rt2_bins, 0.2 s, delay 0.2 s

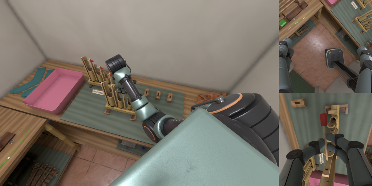R 551 -275 296, 13 -18 -97, -58 78 -23, 0, tips 0 -9 145, 12 8 147, -12 9 146. L 388 399 720, 39 -19 -90, -16 -98 14, 126, tips 0 75 145, 12 -74 147, -12 -74 147. Base. Head -38 52. Camera 113 -45 877, 49 -38 -78, -61 -79 0

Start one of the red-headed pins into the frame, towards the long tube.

0 129 129 128 128 128 128 255 128 128 128 128 128 128 128 128 128 128 128 128 128 128 128 0 128 128 128 128 128 128 128 128 128 128 128 128 128 128
